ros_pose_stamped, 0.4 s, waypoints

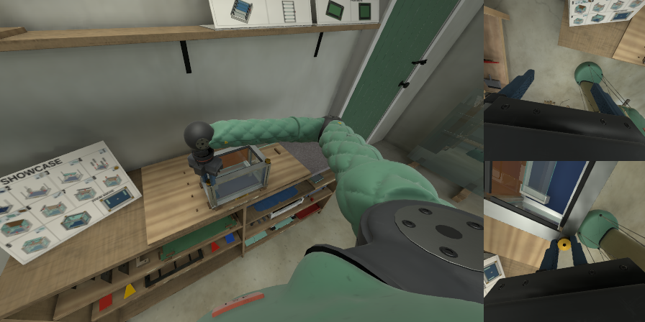R 543 -103 1052, 1 0 -100, -78 -63 0, 24. L 496 602 1433, 0 0 -100, 0 -100 0, 110. Base. Head -27 43. Camera 134 -34 1535, 64 -33 -69, -45 -89 1
right_pose: {position: {x: 0.5431, y: -0.1032, z: 1.0517}, orientation: {x: 0.901, y: -0.433, z: 0.003, w: 0.000}}
right_gripper: {position: 0.0238}
left_pose: {position: {x: 0.4958, y: 0.6018, z: 1.4335}, orientation: {x: 1.000, y: 0.000, z: -0.001, w: 0.001}}
left_gripper: {position: 0.1100}
base: {forward: 0.0000, left: 0.0000, turn_left: 0.000}
head: {pan: -0.470, tilt: 0.756}

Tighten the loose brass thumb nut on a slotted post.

right_pose: {position: {x: 0.5420, y: -0.1028, z: 1.0517}, orientation: {x: 0.848, y: -0.530, z: 0.003, w: 0.001}}
right_gripper: {position: 0.0388}
left_pose: {position: {x: 0.4957, y: 0.6019, z: 1.4336}, orientation: {x: 1.000, y: 0.000, z: -0.001, w: 0.000}}
base: {forward: 0.0001, left: -0.0002, turn_left: 0.000}
head: {pan: -0.467, tilt: 0.755}
